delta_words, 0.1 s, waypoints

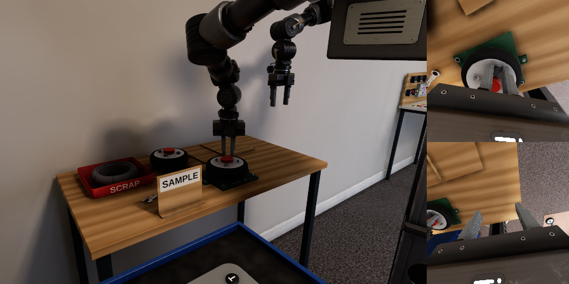R 279 188 1141, 0 100 0, 80 0 60, 70. L 57 340 931, 0 100 0, 100 0 3, 19. Base. Camera 1255, 0 30 95, 100 -1 0

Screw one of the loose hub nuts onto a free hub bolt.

R right 0 tipaway 0 L right 0 ccw 8 close 11 B500500499
